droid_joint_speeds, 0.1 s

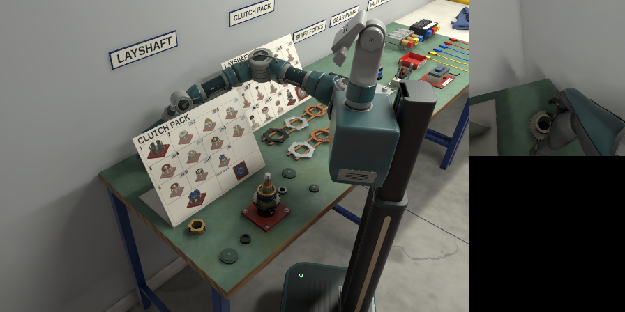R joints 93 32 -110 68 -69 29 -153, 715 -53 45, -8 47 -88, 99 16 0, 63, tips 14 -6 125, 15 100 125, 7 44 74, -10 40 66, -22 39 59. Torso joints 646. Base. Camera 211 989 930, 15 -77 -62, -98 -18 -1

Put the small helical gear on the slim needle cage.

[-0.09, -0.02, 0.02, -0.06, 0.00, -0.04, -0.06, 0.35, 0.000, 0.020, 0.000, 0.000, -0.025, 0.000, 0.000, 0.000, 0.000, 0.000, 0.000, 0.000, 0.000, 0.000, 0.000, -0.001, 0.000, 0.000, 0.00]
